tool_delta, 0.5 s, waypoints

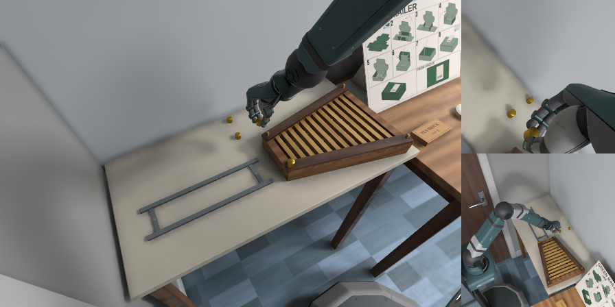R 36 487 504, -1 100 0, -57 0 82, 9, tips 14 34 124, 24 59 125, 6 57 126. Base. Camera 594, -7 78 63, 100 9 0

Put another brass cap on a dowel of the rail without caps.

R484481507501500500491t500509498i500496498m500495498 B500500500
